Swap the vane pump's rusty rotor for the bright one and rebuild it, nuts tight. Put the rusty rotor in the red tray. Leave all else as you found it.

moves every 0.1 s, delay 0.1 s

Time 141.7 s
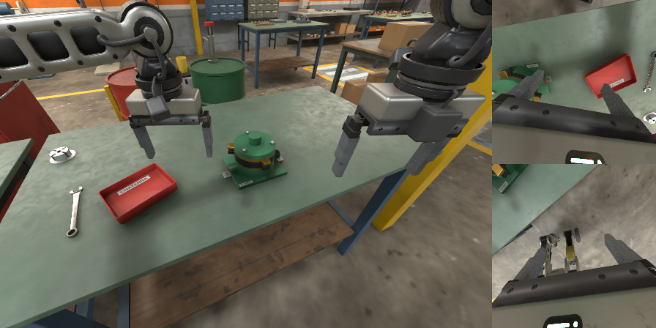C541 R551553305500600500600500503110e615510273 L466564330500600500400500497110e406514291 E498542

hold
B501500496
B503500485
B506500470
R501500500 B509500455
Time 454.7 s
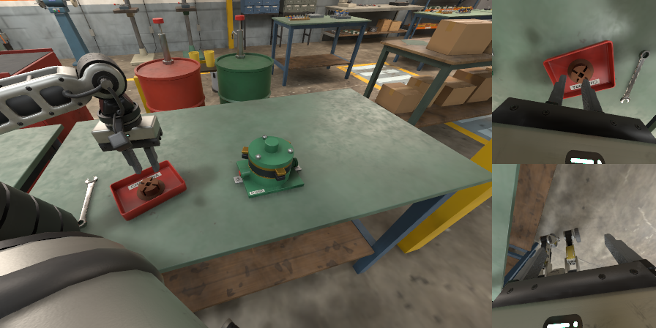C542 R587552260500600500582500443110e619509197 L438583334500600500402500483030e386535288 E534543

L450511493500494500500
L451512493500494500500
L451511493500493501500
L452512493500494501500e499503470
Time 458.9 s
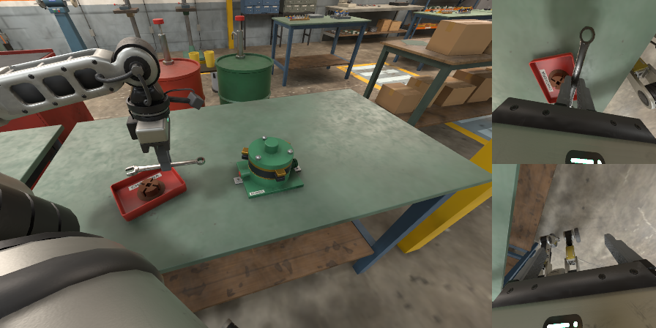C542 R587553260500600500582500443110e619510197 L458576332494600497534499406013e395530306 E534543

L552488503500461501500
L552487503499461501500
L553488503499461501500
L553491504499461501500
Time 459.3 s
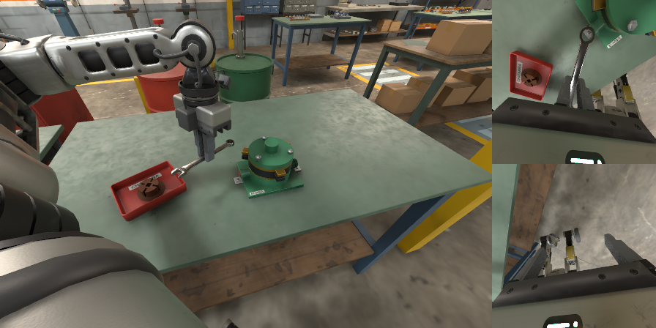C542 R587553260500600500582500443110e619510197 L481570333495600493581499441013e413523323 E534543

L552495504499462500500e544488519
L553498503499461499500e542487514
L554499503499460499500
L555500504499460499500
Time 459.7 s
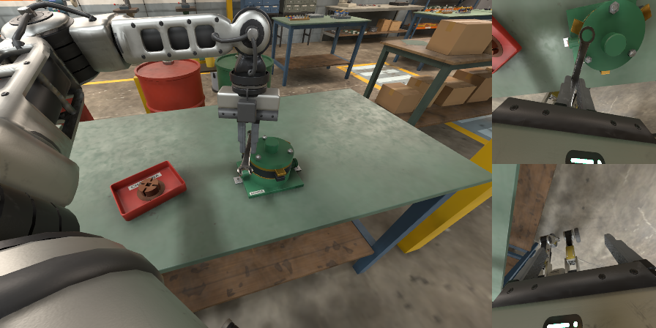C542 R587553260500600500582500443110e619510197 L505568334500599489600500496013e433517332 E534543

L555501505499461499500
L554502504499461499500
L552502504499461500500
L544503504499467500500
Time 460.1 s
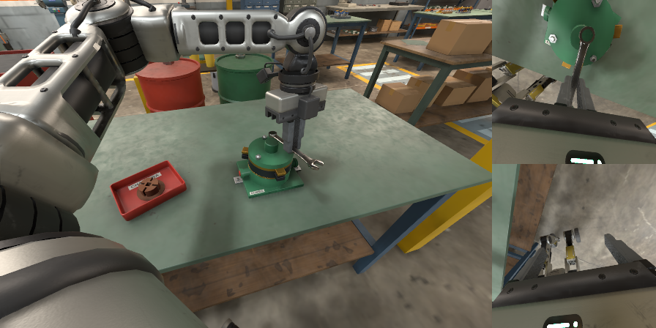C542 R587552260500600500582500443110e619510197 L529568336507599489585500553013e453514335 E534543

L534506503499475499500
L519511503500485499500
L507514502
L501510501
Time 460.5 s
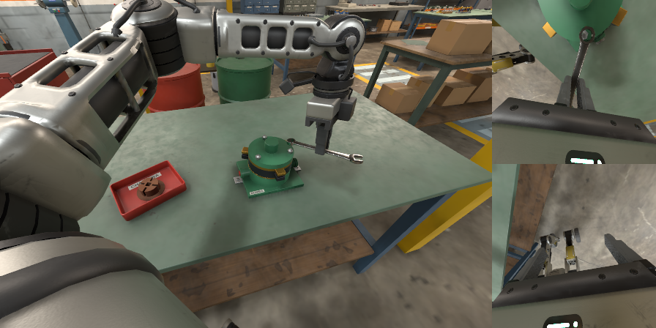C542 R587552260500600500582500443110e619510197 L544571337511599491558501581013e466514334 E534543

L499503500500500500500
hold
hold
L499502499
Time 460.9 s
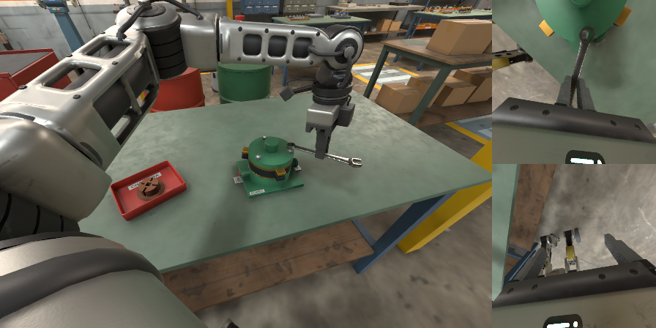C542 R587552260500600500582500443110e619510197 L544573337511599492557501582013e467516335 E534543

L499504498501500500500
L499506498
L500505499
L500503500
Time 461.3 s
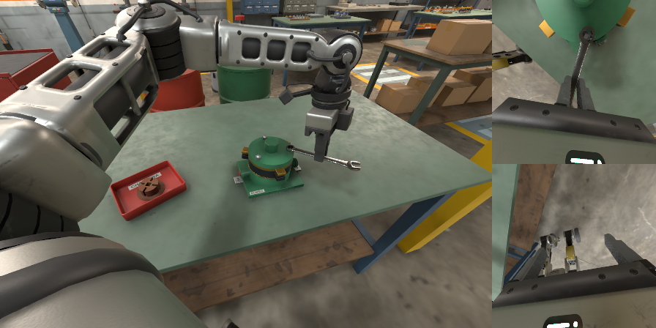C542 R587552260500600500582500443110e619510197 L544575337511599492557500582013e466516335 E534543

L500502500
L501502499
L502501499
L503501501501498501500
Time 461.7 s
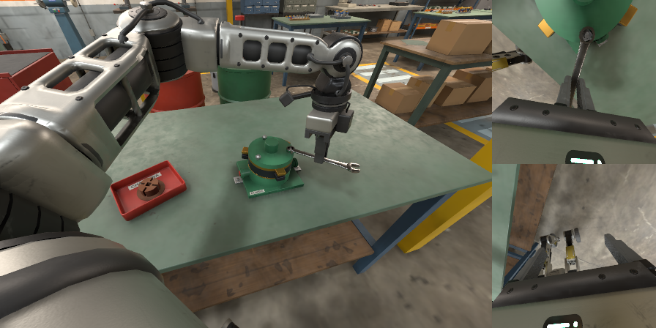C542 R587552260500600500582500443110e619510197 L544576336511599493557500582013e467516335 E534543

L503502501502497502500
L501502498502501503500
L499502495502506503500
L500502496502505503500
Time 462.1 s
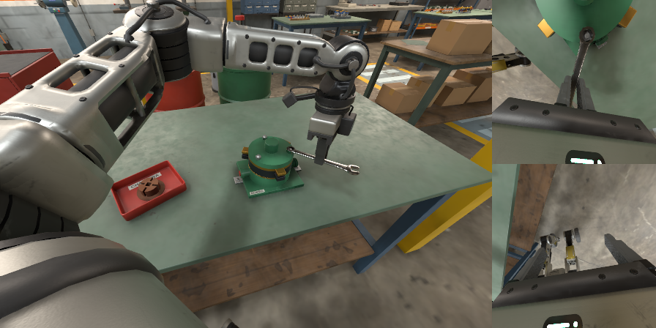C543 R587552260500600500582500443110e619510197 L545577336506600495557500582013e469516334 E534543

L501502499502501503500
L503502501502497503500
L503502502502494502500
L501502501501497501500
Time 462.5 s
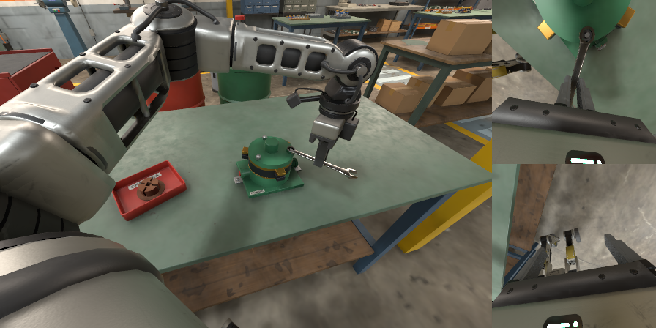C542 R587552260500600500582500443110e619510197 L545578336501600499557500582013e472515333 E534543

L500503499500501500500
L499503499499502498500
L499501499497503496500
L495500494498511497500
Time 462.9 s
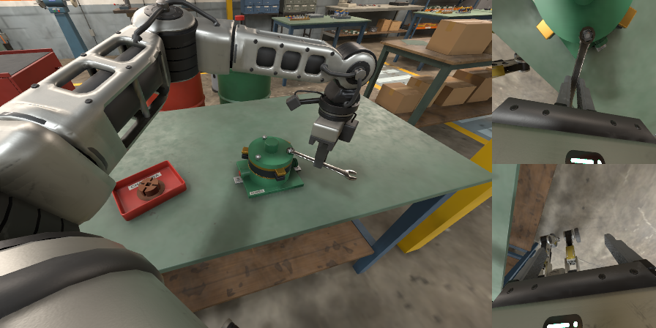C542 R587552260500600500582500443110e619510197 L544579336502600499558500582013e472516334 E534543

L491500490500521500500
L488500488500525501500e491497501
L486500489500526501500
L485500490500526501500
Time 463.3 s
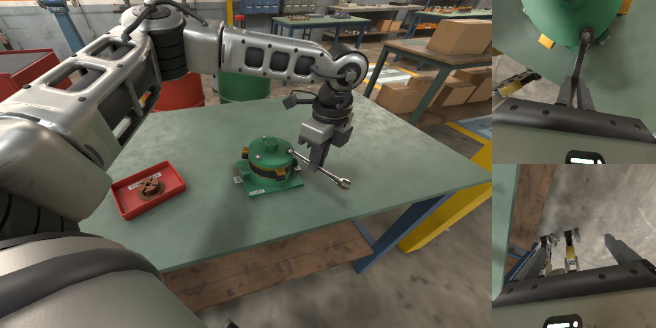C542 R587552260500600500582500443110e619510197 L540579332503600497579499561013e468516334 E534543

L484500492500525501500
L483500493500525501500
L482500495500526501500
L482500496500525501500
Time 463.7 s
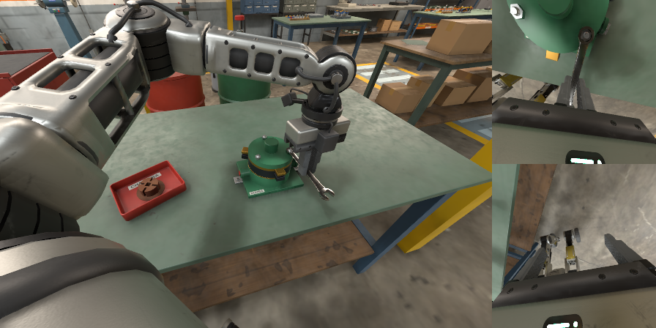C542 R587552260500600500582500443110e619510197 L534579329502600496596499527013e462516335 E534543

L482500498500524502500
L481500500500524502500
L481500501500524502500
L481500503500523502500
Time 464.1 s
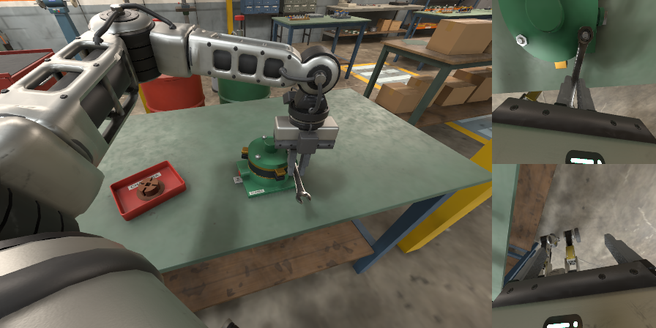C542 R587552260500600500582500443110e619510197 L528579328501600496600498492013e456517336 E534543

L482500504500523502500
L482500506500522502500
L482500507501521502500
L483500509501521502500e489499499
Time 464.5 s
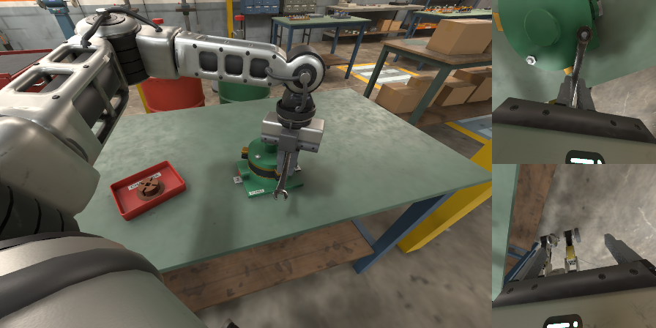C542 R587552260500600500582500443110e618510197 L522579330500600496592498461013e450518336 E534543

L483500510501520502500e490499499
L484500511501519502500e490500499
L485499512501518502500e492501499
L485499514501517503500e493501499
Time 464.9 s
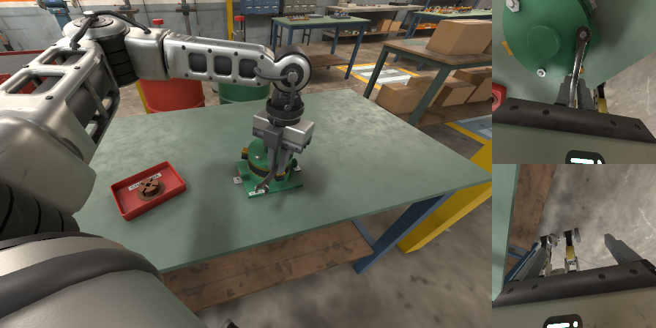C542 R587553260500600500582500443110e619510197 L517580332500600496578498437014e446519336 E534543

L487499514502516502500e495500499
L490499512502510502500e495498499
hold
hold
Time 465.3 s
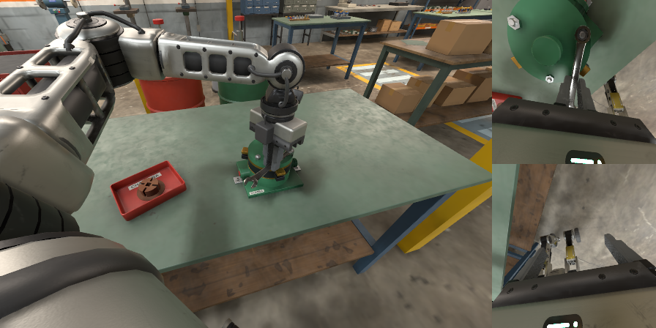C542 R587553260500600500582500443110e619510197 L515579334499600495565497424014e444519335 E534543

L499500503502493502500
L503501498502487502500
L503501497501491501500
L502499498
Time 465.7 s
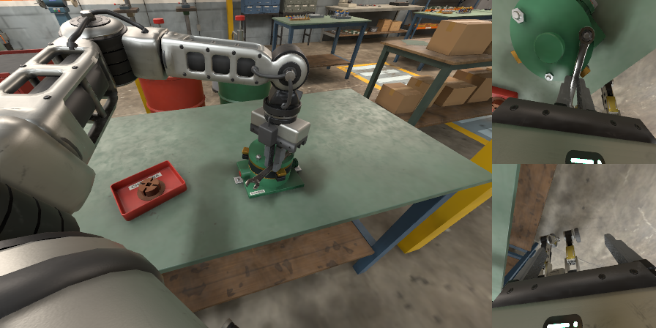C543 R587552260500600500582500443110e619510197 L516580333498600497573500432013e446519335 E534543

L501495500
L500489500
L500482500
L501478500500498500500
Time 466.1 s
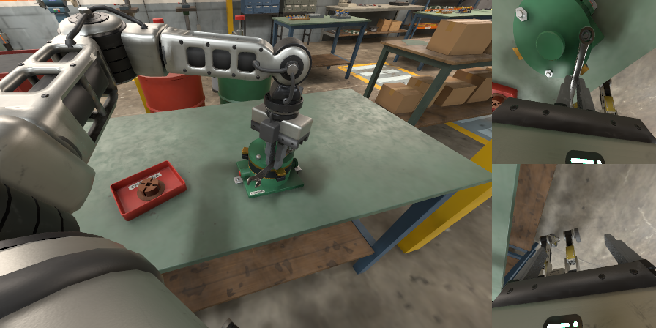C542 R587552260500600500582500443110e619510197 L516576333497600497574500433013e446518335 E534543

L505479502500490500500
L510484503499480501500
L516491504497469501500
L521496506497461500500e517494500
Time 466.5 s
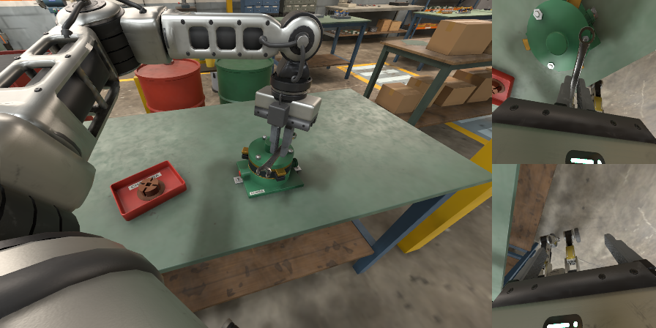C542 R587552260500600500582500443110e619510197 L519568334497600495587500451013e448514335 E534543

L522499507497457500500e518495500
L522499507497456500500e515495499
L522499507498456500500e515497499
L522499507498456500500e514498499
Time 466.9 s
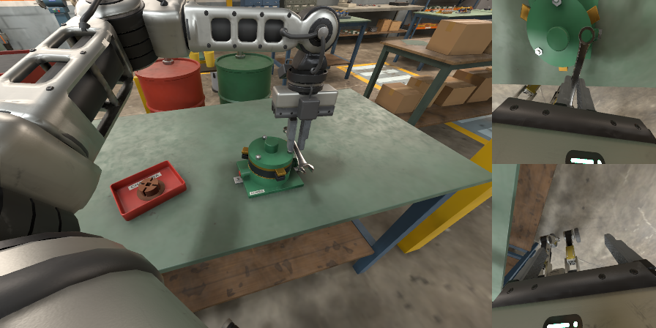C542 R587552260500600500582500443110e619509197 L529567337502599490599499515013e455512335 E534543

L523500507497456498500e512497499
L523501508498456497500e511498499
L523500509498456498500e513499499
L522501509498457498500e512497498
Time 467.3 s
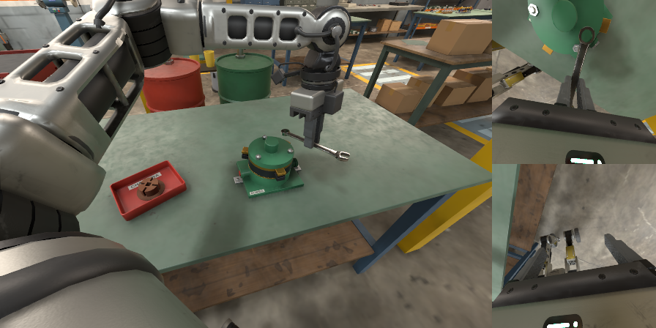C542 R587552260500600500582500443110e619509197 L539568340511599491568499573013e461511334 E534543

L519503507499463498500
L515506506499470498500
L509511504499482498500
L503514501499493499500
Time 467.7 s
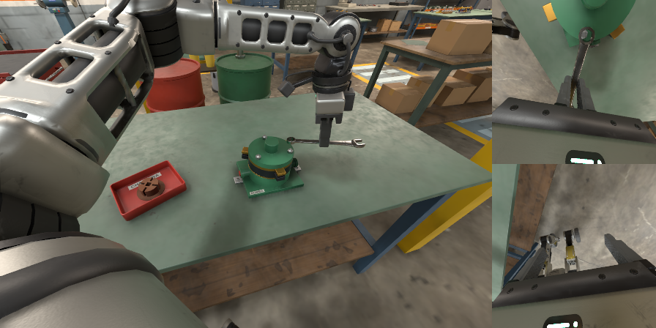C542 R587552260500600500582500443110e619510197 L547570343517598496523500597013e466510333 E534543

L500510500
hold
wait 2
L500501500
L499503500501501500500
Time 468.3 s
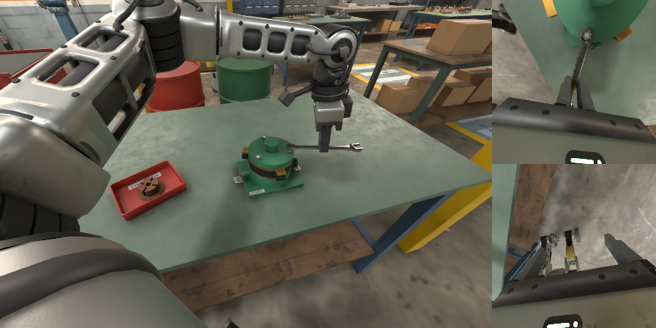C542 R587552260500600500582500443110e619510197 L547573343518598496520500598013e467512334 E534543

L499505500
L500505500
L500504500
hold
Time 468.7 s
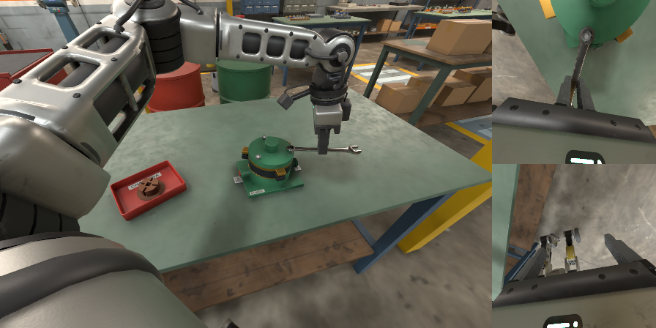C542 R587552260500600500582500443110e619510197 L547575343518598497521499598013e467513334 E534543

L501501500
L502500500500499501500
L503501501500498502500
L503501502500498503500
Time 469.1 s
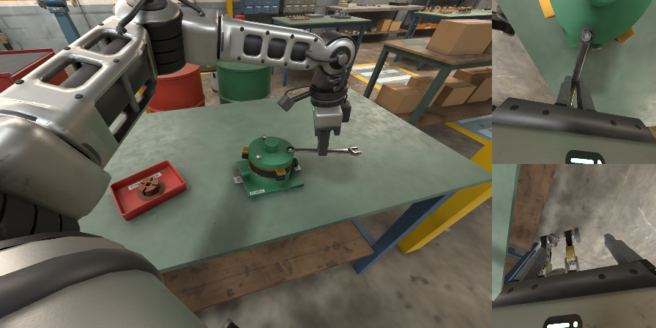C542 R587552260500600500582500443110e619510197 L547576344517599497520499598013e467513334 E534543

L502502498501502504500
L501502495501506504500
L501502496501505504500
L502503499501501504500
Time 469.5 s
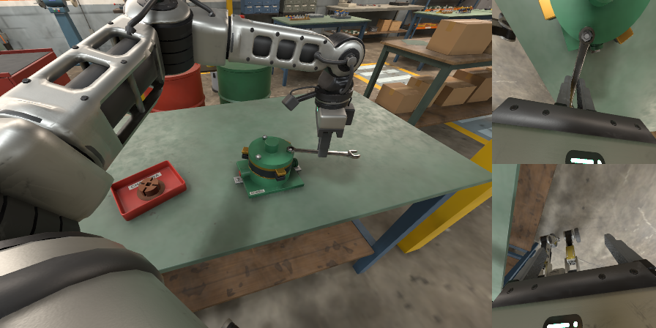C543 R587552260500600500582500443110e619510197 L547577343511599498523500597013e471513333 E534543

L502503502501497503500
L502502503501494502500
L501502501500497502500
L500503499500502501500
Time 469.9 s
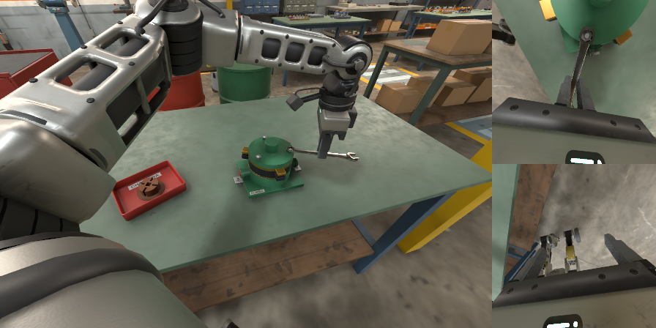C542 R587552260500600500582500443110e619510197 L548578344505600499519500598013e474513332 E534543

L500503499500502497500
L500501499499502494500
L498500493499510497500
L496500487500519500500
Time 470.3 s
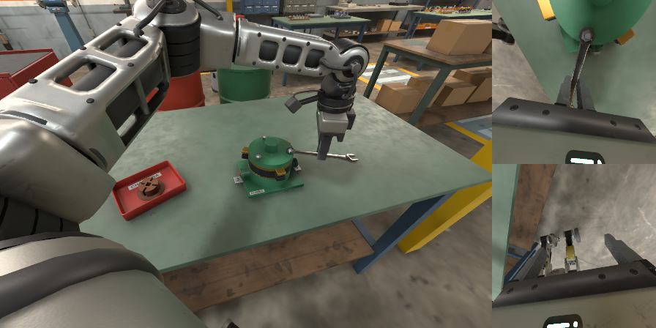C542 R587552260500600500582500443110e619510197 L548579343508600499522500598013e473514333 E534543

L494500483500524501500
L491499478498526502500
L488499477498526502500
L486499477497526502500
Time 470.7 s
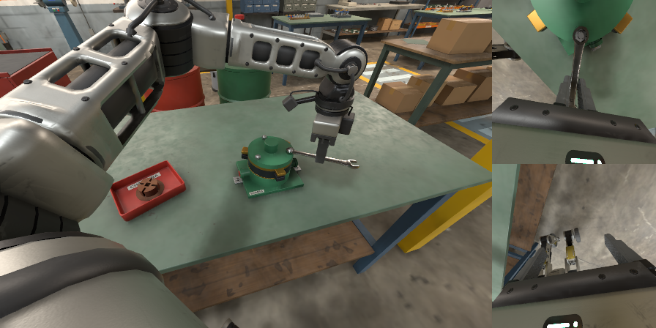C543 R587552260500600499582500443110e619509197 L546579339508600499549497587015e470514333 E534543

L484499478497526502500
L483499480497525503500
L481498482498524503500
L479498483498523503500
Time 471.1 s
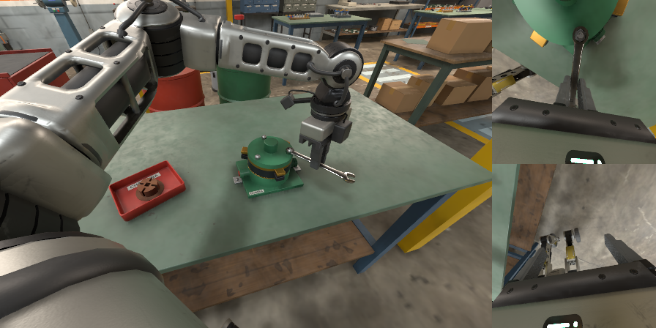C543 R587553260500600499582500443110e618509197 L542579334508600496575496566015e466514334 E534543

L478498484498523504500
L477498486497522504500
L476498488497521504500
L475498490498520505500
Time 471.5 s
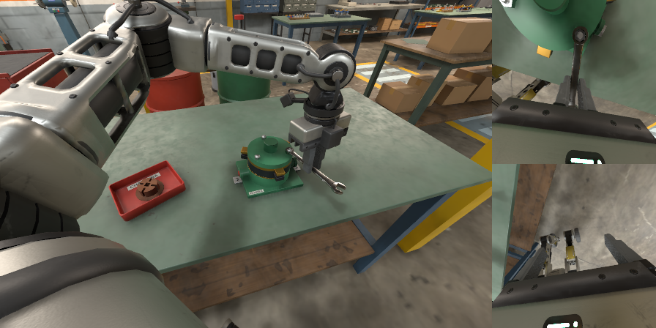C543 R586553260500600499582500443110e618509197 L538579331507600495592496540015e461515334 E534543

L475498492499520505500e491497500
L475498494499519505500e491497500
L474498495499517505500e490498500
L474498497499516506500
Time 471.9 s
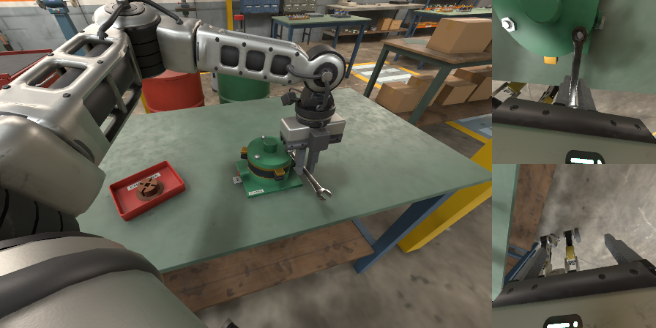C543 R586553260500600500582500443110e618510197 L533579329506600493599495514015e457515335 E534543

L478498498499511506500
hold
hold
L488498499499497505500
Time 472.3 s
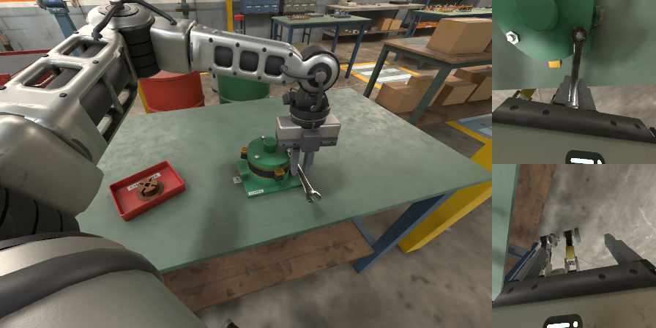C543 R586553260500600500582500443110e618510197 L531579329505600493600495501016e455515335 E534543

L493499499499491505500
L498499500499489505500
L502499500499490504500
L503495501499494502500
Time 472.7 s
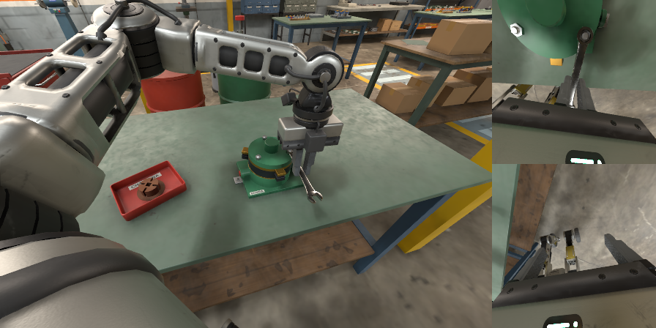C542 R587553260500600500582500443110e619510197 L532579329503600492599498513013e459515335 E534543

L502490500500498501500
R500500499 L501483500
L500479500500499500500
L498479501499492499500
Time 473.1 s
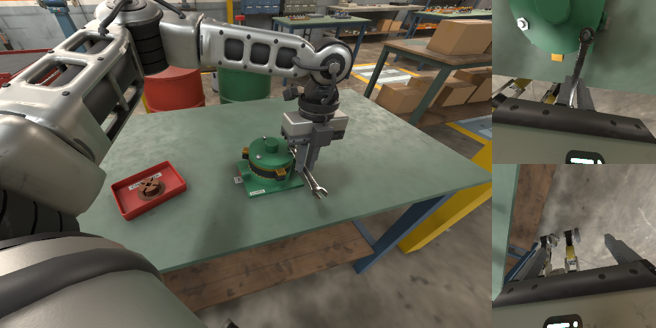C542 R587553260500600500582500443110e619510197 L533575329501600492598500518013e460513335 E534543

R500500501 L495482504498484499500
L492490505497473498500
L490496507496464496500
L489500508495460496500
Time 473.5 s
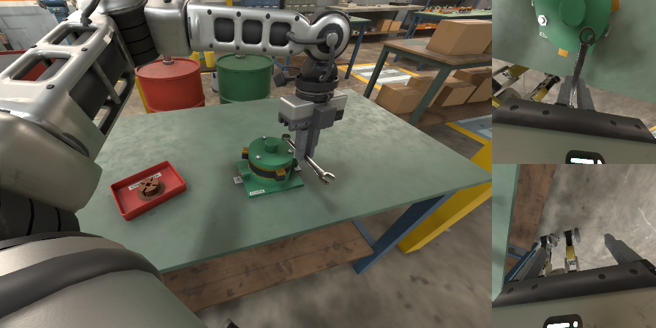C542 R587553260500600500582500443110e619510197 L531568330506599491591499542013e456511334 E534543

L490500508495460496500e475498497
L492503507496465497500
L493506506497473497500
L496511504498484498500
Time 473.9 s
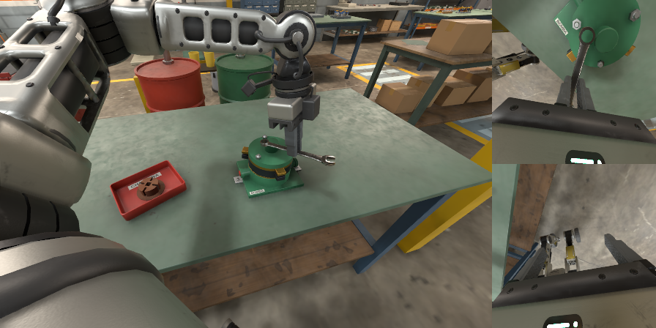C542 R587552260500600500582500443110e619510197 L527568333517598491552499585013e445510334 E534543

L498513501
L500509500500499500500
hold
hold
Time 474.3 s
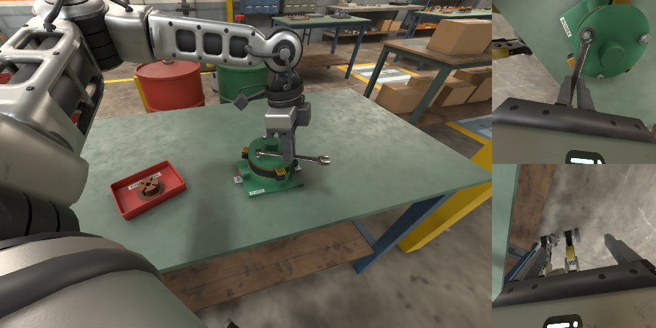C542 R587552260500600500582500443110e619510197 L525573334520598492539500592013e443512334 E534543

hold
L499502500
L499505500
L499506500
L500505500
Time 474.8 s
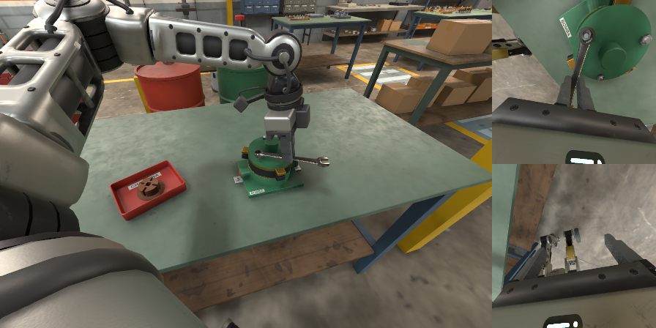C542 R587552260500600500582500443110e619510197 L525574334520598492540500592013e442513334 E534543

L500503500
L500502500
L501502500
L502501500500499501500
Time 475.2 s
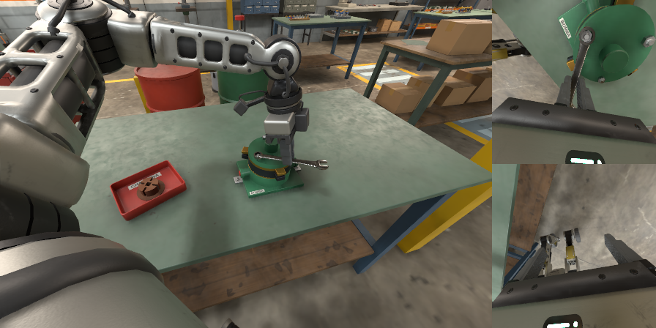C542 R587552260500600500582500443110e619510197 L525575334520598492540500592013e443514334 E534543

L503501501500498502500
L503502501501497503500
L502502498502501503500
L500502495502506503500
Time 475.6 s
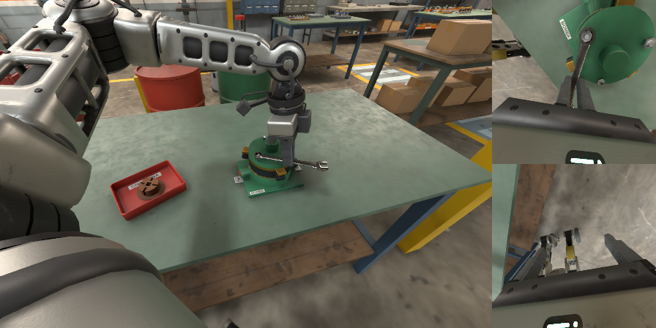C542 R587552260500600500582500443110e619510197 L526576335517598493537500593013e445513334 E534543

L501502496501505503500
L502502499501501503500
L503502502501496503500
L503502503502494502500
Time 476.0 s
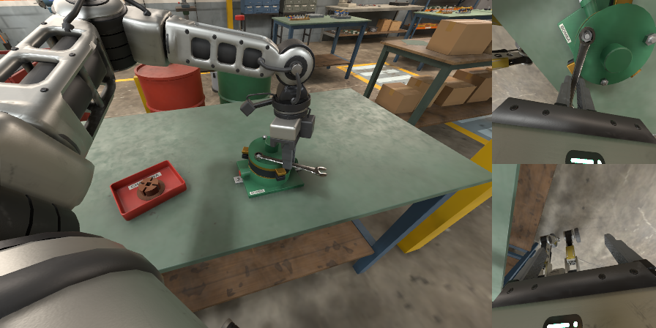C542 R587552260500600500582500443110e619510197 L525578334510599495542500591013e449512334 E534543

L501503501501497502500
L500503499500502500500
L500502499499502497500
L499500498498503495500
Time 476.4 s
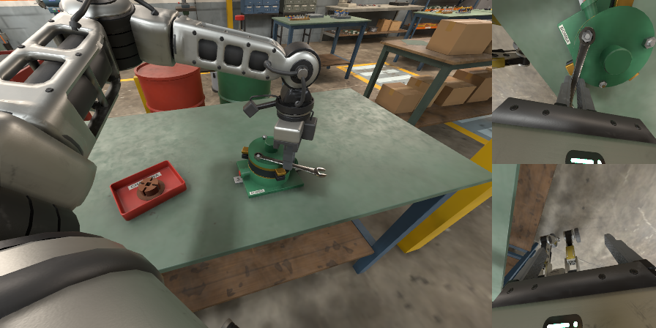C542 R587552260500600500582500443110e619510197 L525579334507600497539500592013e450512334 E534543

L495500491498516497500
L490501484499530500500
L485500482500536501500
L482499483500537500500e489499498
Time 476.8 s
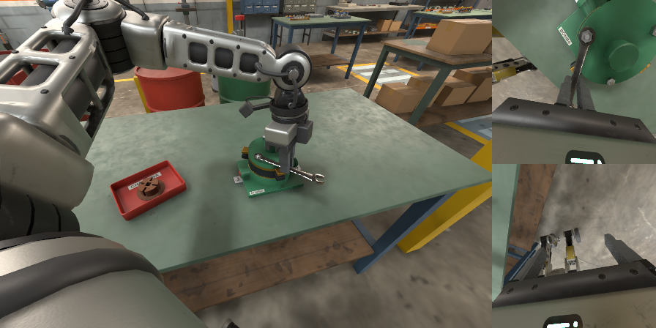C542 R587552260500600500582500443110e619510197 L523579331510599493559500581013e447514334 E534543

L480499485500537500500
L478499488500537501500
L476499491499536501500
L475499494499536501500
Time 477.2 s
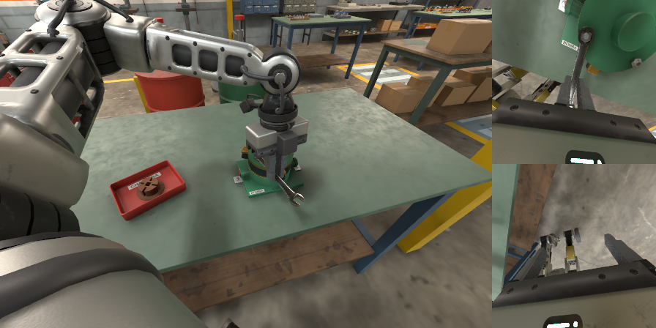C543 R587552260500600500582500443110e619510197 L515579324505599489593499538013e441514334 E534543

L474499498500536501500
L474499501500536502500
L473499505500536502500
L474499508500535502500
